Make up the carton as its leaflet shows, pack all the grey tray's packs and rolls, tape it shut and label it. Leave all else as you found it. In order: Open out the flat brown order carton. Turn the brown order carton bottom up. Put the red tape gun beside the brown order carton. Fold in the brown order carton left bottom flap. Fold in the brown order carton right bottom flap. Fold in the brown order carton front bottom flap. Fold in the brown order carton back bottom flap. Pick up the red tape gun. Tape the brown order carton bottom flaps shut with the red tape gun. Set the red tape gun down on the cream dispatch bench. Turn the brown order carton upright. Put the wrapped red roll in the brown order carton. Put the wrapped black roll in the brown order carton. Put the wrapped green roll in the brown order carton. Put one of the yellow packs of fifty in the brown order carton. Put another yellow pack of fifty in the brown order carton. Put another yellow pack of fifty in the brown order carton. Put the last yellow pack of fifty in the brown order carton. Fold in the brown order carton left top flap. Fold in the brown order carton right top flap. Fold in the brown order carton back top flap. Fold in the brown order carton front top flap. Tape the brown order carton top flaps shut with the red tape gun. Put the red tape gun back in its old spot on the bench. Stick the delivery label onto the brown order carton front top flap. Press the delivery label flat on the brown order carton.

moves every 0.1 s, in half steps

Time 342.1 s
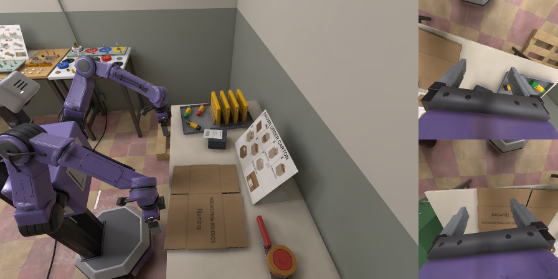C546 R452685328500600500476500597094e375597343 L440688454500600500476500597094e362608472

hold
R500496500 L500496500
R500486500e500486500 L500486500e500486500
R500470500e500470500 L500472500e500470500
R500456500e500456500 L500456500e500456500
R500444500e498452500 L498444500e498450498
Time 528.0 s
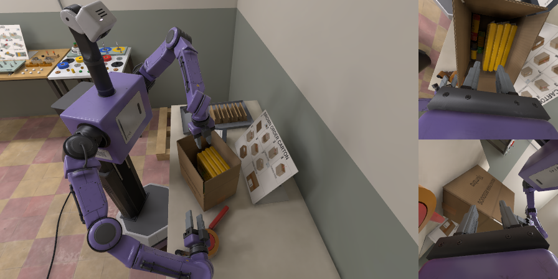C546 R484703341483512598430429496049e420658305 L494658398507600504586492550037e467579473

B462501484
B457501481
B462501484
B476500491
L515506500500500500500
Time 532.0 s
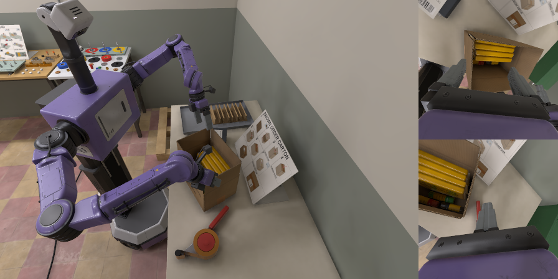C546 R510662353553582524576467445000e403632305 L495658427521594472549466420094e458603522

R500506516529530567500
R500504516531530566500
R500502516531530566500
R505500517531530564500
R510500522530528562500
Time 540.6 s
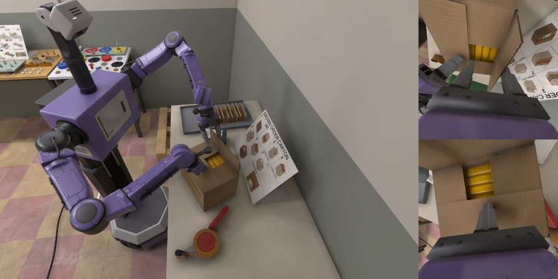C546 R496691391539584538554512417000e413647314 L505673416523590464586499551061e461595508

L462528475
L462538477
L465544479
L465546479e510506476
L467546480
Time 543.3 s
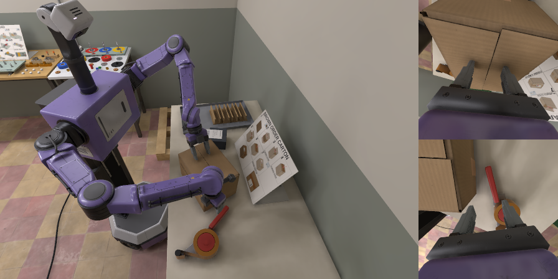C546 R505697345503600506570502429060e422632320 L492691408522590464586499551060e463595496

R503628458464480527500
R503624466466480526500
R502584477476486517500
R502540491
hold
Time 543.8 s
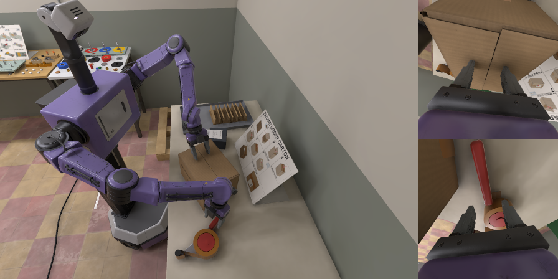C546 R506716339489599487577501436060e431640335 L492691408522590463586500551060e463595496

R500504500
hold
hold
hold
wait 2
R498534499498502501500
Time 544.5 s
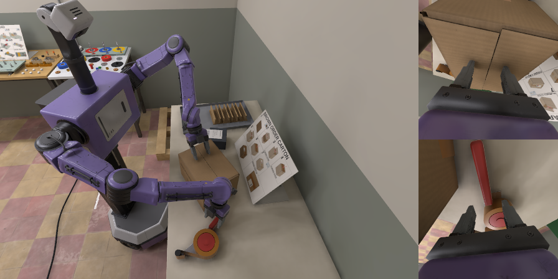C546 R506716339489599487577500436060e431640335 L492691408522590463586499551060e463595496

R497566497
R498582499
R499574498
R500558500
R500544500
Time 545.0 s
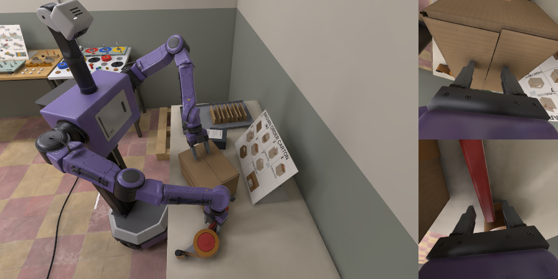C546 R505732338489598486577500436060e432649342 L492691408522590464586499551060e463595496

R502528499
R500518500
hold
hold
hold
R500502500500500500460
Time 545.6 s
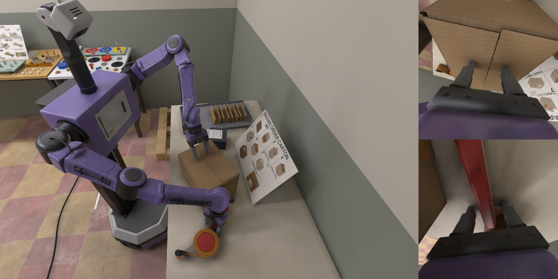C546 R505735338489598486577499436060e433651345 L492691408522590463586499551060e463595496

R500502500500500500460
R500502500501500502460
R500502500501500502469
hold
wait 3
R501492498502500499500
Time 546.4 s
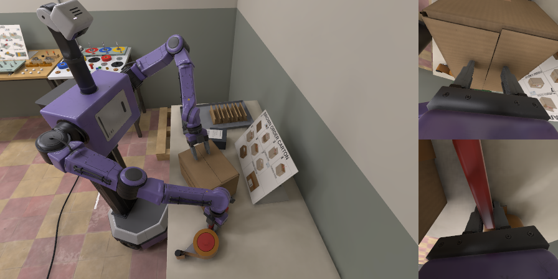C546 R505735339489598486577500436026e433651346 L492691408522590463586499551060e463595496

R501480498
R501470498
R500464500500500500500
R500452500
R499442498
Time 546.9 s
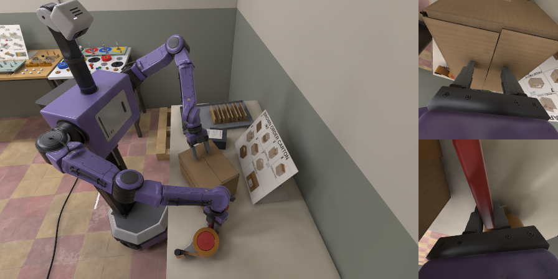C546 R505729338489599488576500436026e432647340 L492691408522590464586500551060e463595496

R500434500e494470473
R502432501502502499500e490470472
R518426505520508488500
R532420512541516476500
R543414513555520468500
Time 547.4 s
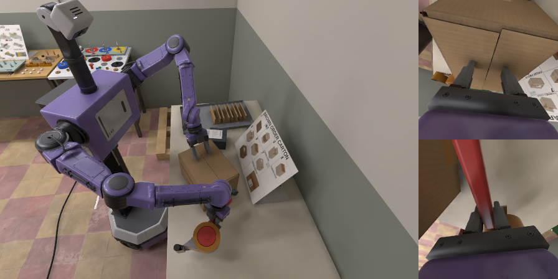C546 R508713340496600500574503432026e428641330 L492691408522590463586500551060e463595496

R549408513558520463500
R551404513557518459500
R554402514554518456500
R555396511552518454500
R555394510551518452500
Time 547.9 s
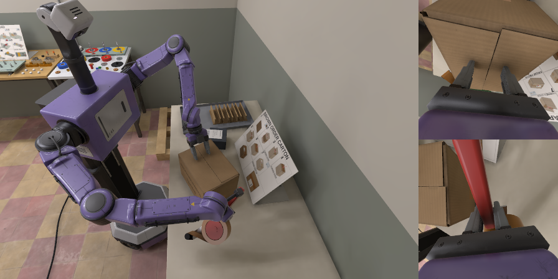C546 R520692343531586542566512426026e419642318 L492691408522590464586500551060e463595496

R554390508550520449500
R554390506547522447500
R555386503546526448500
R554386501546528450500
R552386500546530450500e483536499
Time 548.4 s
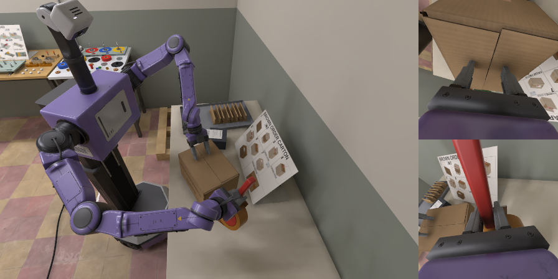C546 R532666344568545558558516420026e411650314 L492691408522590464586500551060e463595496

R547394497543530453500e487526499
R532426495531522469500e494514500
hold
hold
hold
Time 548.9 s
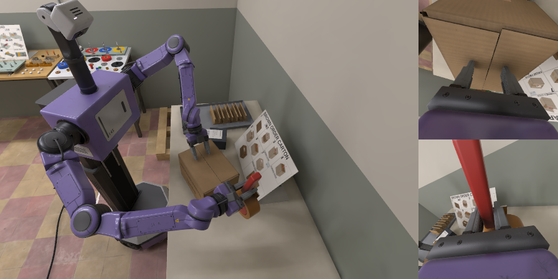C546 R538652344582517554551521416026e410653314 L492691408522590464586500551060e463595496

hold
hold
hold
R489536522
R477568542
R466568557
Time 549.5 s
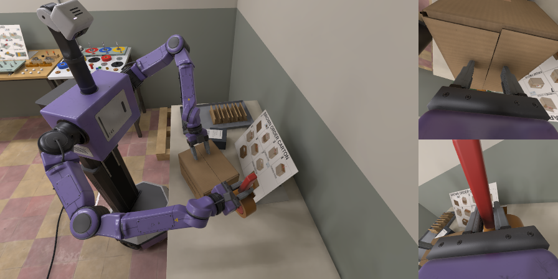C546 R536660348583517554550521416026e408657314 L492691408522590464586500551060e463595496

R466534555
R470508550
R477496538
R488482522
R493466512
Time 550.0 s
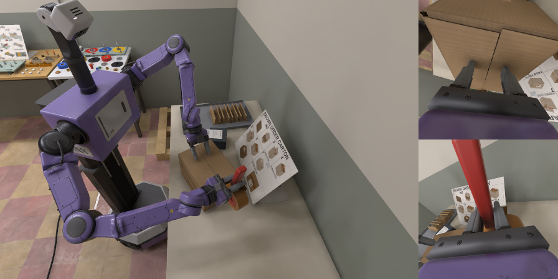C546 R531661357583517553550518416026e403658311 L492691408522591464586500551060e463595496

R496454507505500503500
R498450507
R496452509505500503500
R494456510502500501500
R494460514500498500500
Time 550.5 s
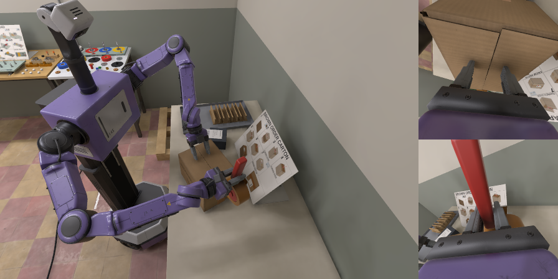C546 R530651358583517553550516415026e403652309 L492691408522591464586500551060e463595496

R490462517498498499500
R483468530492498494500
R475474542485500490500
R470484554473500485500
R464488564468500482500
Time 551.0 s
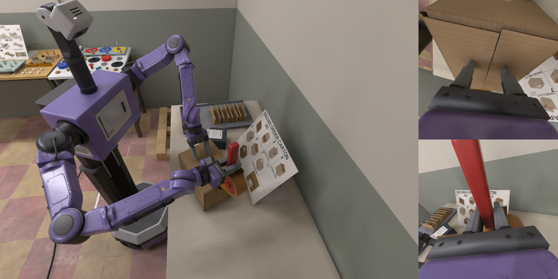C546 R525645366585517550551498414026e402646306 L492691408522590464586500551060e463595496

R459494570467500480500
R458498572467498480500
R457504575470498481500
R457512576470500481500
R457516576470500481500
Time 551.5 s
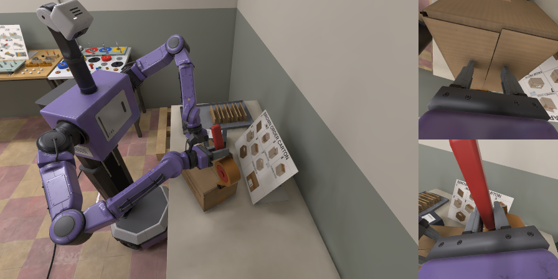C546 R516645381588516545547462420027e401648306 L492691408522590464586500551060e463595496

R457518576470500483500
R459516570477500486500
R462512565485500492500
R468512557493500496500
R471510552495500497500e512528521
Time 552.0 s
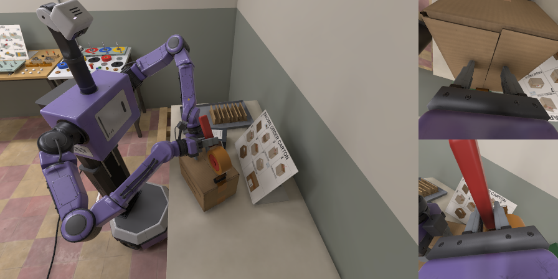C546 R507648396590514542542444429027e404655310 L492691408522590463586500551060e463595496

R472510549498500499500
R476508546500500500500 L500506500
R484508532
hold
hold
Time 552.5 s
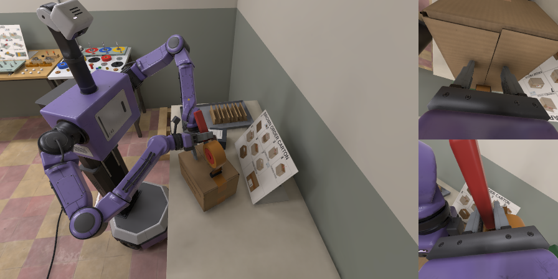C546 R502648404590513542541441430027e406659314 L492691408522590463586500551060e463595496

R502506499503500503500
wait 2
R501506504 L512490520478504502460e501530568
R496506509 L523476539454506505460e490562636
R496506514501500502500 L537474564438508507460e476606681
R493506521 L541484578435510506500e457640678
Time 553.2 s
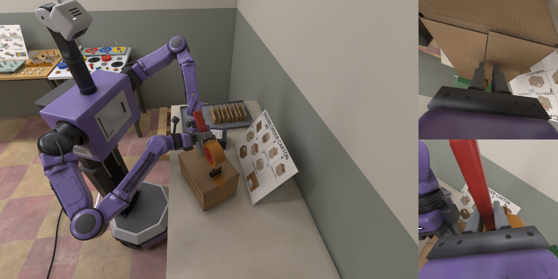C546 R501648405590513542541441431027e407659314 L495688413518580443587513547018e462604515

R494506516 L542496584437508505500
R495506512 L544502581441506504500
R494506508 L535512565455504502500
R493506510 L524522541473502499500
R493506512 L511522518
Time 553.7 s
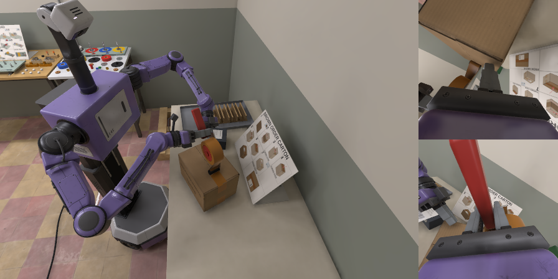C546 R500648409590513542541440431027e408660316 L503689429512552416589532533000e450632540

R493506512502500501500
R488508522500500500500
R480512539496500499500
R473514553493500498500
R471516558493500498500
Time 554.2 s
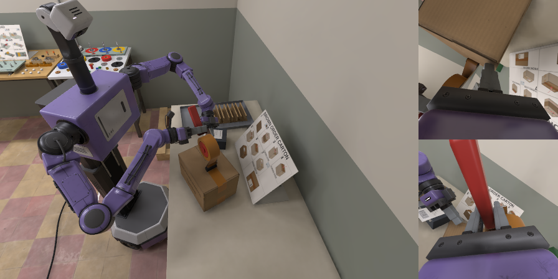C546 R495649415590513542540437433027e411662319 L504690430513550414589532533000e449634540

R469516559495500497500e523522539
R470516556496500499500e522524540
R470516556496500499500
R470516556496500499500
R469518559496500499500
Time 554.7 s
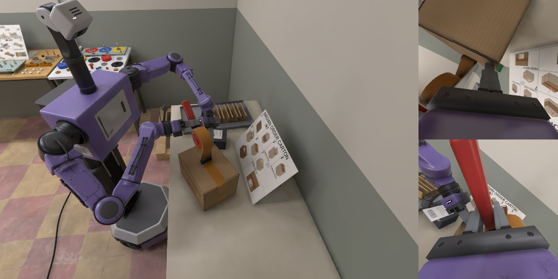C546 R488652428591511540536430439027e416665328 L504690430513550414589532533000e449634540

R469518559496500499500
R469518559496500499500
R468516557496500499500
R468516557496500499500e517518553
R470516556496500499500
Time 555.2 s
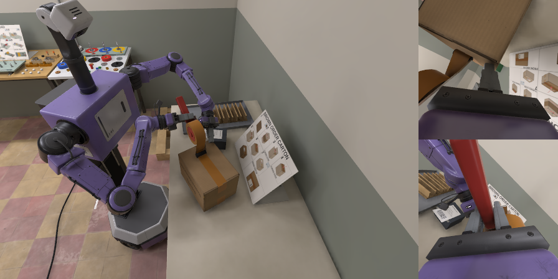C546 R480654441591510539533424444027e422667338 L504690430513550414589532533000e449634540

R471516558496500499500
R469516559496500499500
R469516559496500499500
R468516557496500499500
R472514554496500499500
